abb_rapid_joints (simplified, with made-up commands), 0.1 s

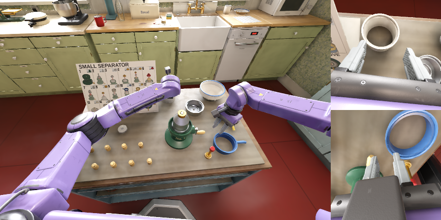R joints 111 54 59 104 82 87 -109, 484 -233 105, -8 11 -99, -80 -60 0, 30. L joints 73 12 106 75 -121 -89 -92, 689 10 149, 69 0 -72, 0 -100 0, 73. Torso joints 660. Base. Camera 127 5 642, 65 4 -76, 6 -100 0
T_ROB_R: MoveAbsJ [111.2,53.8,58.6,103.9,82.2,86.5,-109.4], v10, fine, tool0;
T_ROB_R: g_MoveTo 30.2;
T_ROB_L: MoveAbsJ [72.8,12.2,106.4,74.6,-121.4,-88.7,-92.4], v10, fine, tool0;
T_ROB_L: g_MoveTo 72.9;
Set_torso [659.9];
Set_base [0.0,0.0,0.0];

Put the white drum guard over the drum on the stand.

T_ROB_R: MoveAbsJ [112.4,53.8,55.3,108.4,73.7,83.9,-104.2], v200, fine, tool0;
T_ROB_L: MoveAbsJ [72.1,6.5,101.9,62.4,-134.1,-81.4,-85.3], v500, fine, tool0;
Set_base [-0.1,0.0,0.0];
